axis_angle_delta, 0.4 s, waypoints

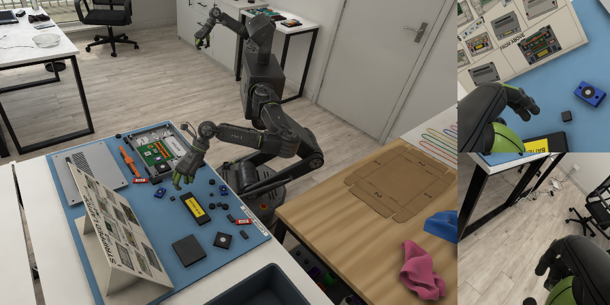R 302 -477 207, 0 0 -100, 76 64 0, 17, tips 17 24 107, 17 70 108, 7 43 74, -10 40 66, -21 39 59. L 377 564 100, 0 0 -100, -67 -74 0, 61, tips 15 -9 125, 24 -85 126, 6 -84 125, -10 -40 65, -21 -39 59. Base. Camera 333 1417 954, -10 -76 -64, -99 7 7

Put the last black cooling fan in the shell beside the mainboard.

right position: 0.0 0.0 0.0; gripper: 1.8; thumb: 0.0 0.0 0.1; index: 0.1 -0.1 0.0; middle: 0.0 0.0 -0.1; ring: 0.0 0.0 -0.1; little: 0.1 0.0 -0.1
left position: -8.5 12.7 -0.1; rotation: -0.02 -0.01 1.00 14.3; thumb: 0.0 0.0 0.0; index: 0.0 -0.1 0.0; middle: 0.0 0.0 0.0; ring: 0.0 -0.1 0.0; little: 0.0 0.0 0.0
base: 0.0 0.0 0.0
